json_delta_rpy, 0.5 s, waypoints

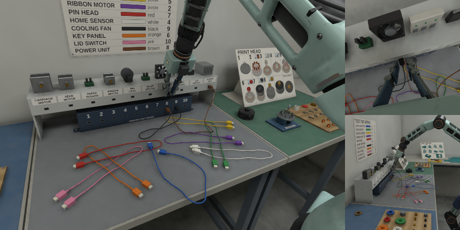R 693 -252 937, 40 -9 -91, -22 -98 0, 25. Base. Camera 87 258 1263, 66 -58 -49, -63 -77 6

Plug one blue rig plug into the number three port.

{"arm": {"position": {"x": -20.9, "y": 13.4, "z": 23.7}, "rotation": {"roll": 0.1, "pitch": 0.1, "yaw": 0.0}}, "base": {"forward": 0.4, "left": -0.1, "turn_left": 0.0}}
